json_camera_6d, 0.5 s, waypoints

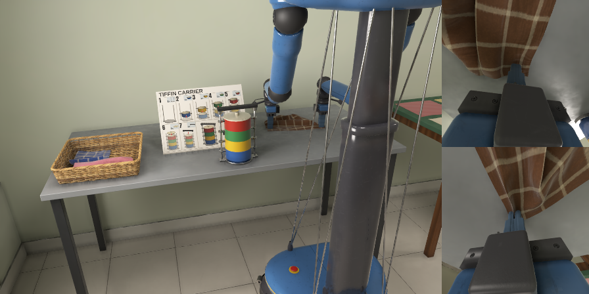R 537 -119 1886, 4 91 42, 4 -42 91, 2. L 265 -112 1896, 4 91 42, -3 42 -90, 0. Base. Camera 715, -4 -91 -42
{"right": {"position": [0.537, -0.119, 1.886], "rotation": [-0.999, 0.023, 0.050, 0.036, -0.423, 0.905], "gripper": 0.002}, "left": {"position": [0.265, -0.112, 1.896], "rotation": [0.999, -0.025, -0.043, -0.029, 0.425, -0.905], "gripper": 0.000}, "base": [0.000, 0.000, 0.000]}

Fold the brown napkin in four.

{"right": {"position": [0.536, -0.139, 1.877], "rotation": [-0.998, 0.018, 0.055, 0.043, -0.417, 0.908], "gripper": 0.000}, "left": {"position": [0.264, -0.130, 1.887], "rotation": [0.999, -0.028, -0.043, -0.028, 0.417, -0.909], "gripper": 0.000}, "base": [0.000, 0.000, 0.000]}
